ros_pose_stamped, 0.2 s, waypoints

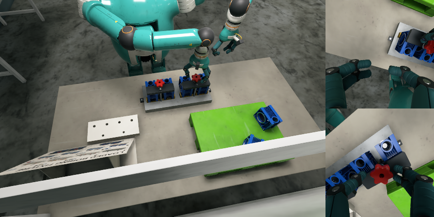R 386 230 161, 0 0 -100, 49 87 0, 60, tips 0 -39 146, 12 39 146, -12 38 147. L 304 381 221, 0 0 -100, 26 -97 0, 33, tips 0 26 129, 12 -25 131, -12 -24 130. Base. Camera 916 -20 822, -50 7 -87, 17 99 -1
right_pose: {position: {x: 0.3861, y: 0.2302, z: 0.1611}, orientation: {x: 0.253, y: 0.967, z: 0.001, w: 0.001}}
right_gripper: {position: 0.0600}
right_thumb: {thumb_x: 0.0000, thumb_y: -0.0389, thumb_z: 0.1455}
right_index: {index_x: 0.0115, index_y: 0.0387, index_z: 0.1463}
right_middle: {middle_x: -0.0115, middle_y: 0.0376, middle_z: 0.1468}
left_pose: {position: {x: 0.3045, y: 0.3807, z: 0.2215}, orientation: {x: -0.991, y: -0.131, z: -0.001, w: 0.001}}
left_gripper: {position: 0.0334}
left_thumb: {thumb_x: 0.0000, thumb_y: 0.0260, thumb_z: 0.1290}
left_index: {index_x: 0.0115, index_y: -0.0247, index_z: 0.1305}
left_middle: {middle_x: -0.0115, middle_y: -0.0242, middle_z: 0.1303}
base: {forward: 0.0000, left: 0.0000, turn_left: 0.000}

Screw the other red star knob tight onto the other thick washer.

right_pose: {position: {x: 0.3875, y: 0.2302, z: 0.1611}, orientation: {x: 0.016, y: 1.000, z: 0.001, w: 0.001}}
right_gripper: {position: 0.0603}
right_thumb: {thumb_x: 0.0000, thumb_y: -0.0393, thumb_z: 0.1458}
right_index: {index_x: 0.0115, index_y: 0.0383, index_z: 0.1462}
right_middle: {middle_x: -0.0115, middle_y: 0.0380, middle_z: 0.1468}
left_pose: {position: {x: 0.3045, y: 0.3808, z: 0.2214}, orientation: {x: -0.991, y: -0.131, z: -0.001, w: 0.001}}
left_gripper: {position: 0.0330}
left_thumb: {thumb_x: 0.0000, thumb_y: 0.0261, thumb_z: 0.1289}
left_index: {index_x: 0.0115, index_y: -0.0248, index_z: 0.1304}
left_middle: {middle_x: -0.0115, middle_y: -0.0243, middle_z: 0.1302}
base: {forward: 0.0001, left: 0.0000, turn_left: 0.000}
